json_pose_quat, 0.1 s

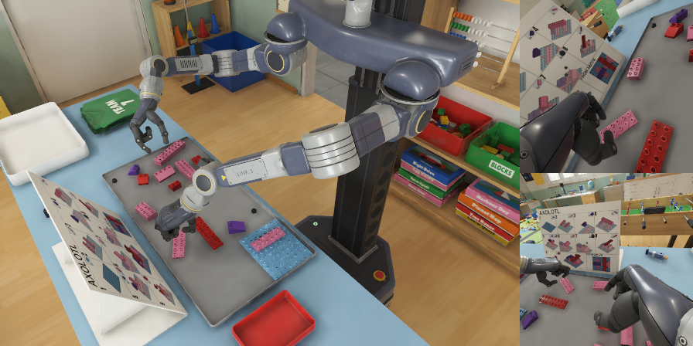R 512 -300 949, -4 68 -73, 99 -5 -10, 26, tips 15 19 124, 15 75 125, 6 44 74, -10 40 66, -21 39 60. L 600 -61 830, 0 0 -100, -81 58 0, 11, tips 17 -28 106, 17 -66 108, 6 -43 74, -10 -40 66, -21 -39 59. Base. Camera 831 625 1649, -45 -60 -67, -78 63 -4
{"right": {"position": [0.512, -0.300, 0.949], "rotation": [0.285, -0.685, -0.628, -0.234], "gripper": 0.026, "thumb": [0.015, 0.019, 0.124], "index": [0.015, 0.075, 0.125], "middle": [0.006, 0.044, 0.074], "ring": [-0.010, 0.040, 0.066], "little": [-0.021, 0.039, 0.060]}, "left": {"position": [0.600, -0.061, 0.830], "rotation": [0.001, -0.456, 0.890, 0.000], "gripper": 0.011, "thumb": [0.017, -0.028, 0.106], "index": [0.017, -0.066, 0.108], "middle": [0.006, -0.043, 0.074], "ring": [-0.010, -0.040, 0.066], "little": [-0.021, -0.039, 0.059]}, "base": [0.000, 0.000, 0.000]}

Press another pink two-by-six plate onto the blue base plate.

{"left": {"position": [0.606, -0.065, 0.825], "rotation": [0.000, -0.473, 0.881, 0.001], "index": [0.017, -0.065, 0.108], "middle": [0.006, -0.044, 0.074]}}
